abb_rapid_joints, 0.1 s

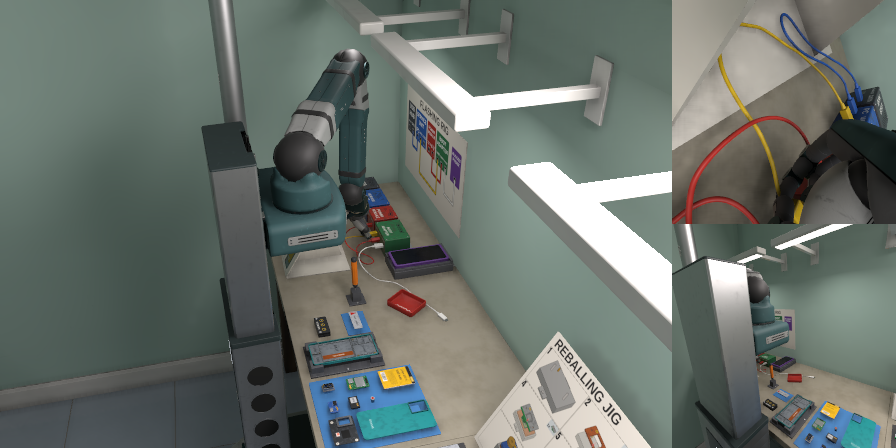R joints -55 66 120 -40 -45, 313 341 25, 40 -18 -90, 0 98 -19, 0, tips 17 39 104, 20 50 105, 6 44 68. Torso joints 810. Base. Camera -168 -1258 1095, 20 83 -52, 97 -25 -3
MoveAbsJ [-54.7,66.4,119.8,-39.7,-44.9], vmax, fine, tool0;
g_MoveTo 0.0;
Set_thumb [16.9,39.2,104.1];
Set_index [20.0,50.1,104.5];
Set_middle [6.4,44.2,68.0];
Set_torso [810.1];
Set_base [0.0,0.0,0.0];

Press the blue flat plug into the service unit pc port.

MoveAbsJ [-54.1,66.2,119.6,-40.3,-45.4], vmax, fine, tool0;
Set_thumb [18.8,50.1,99.3];
Set_index [21.9,39.0,99.7];
Set_middle [5.9,44.2,67.9];
Set_base [0.1,0.0,0.0];
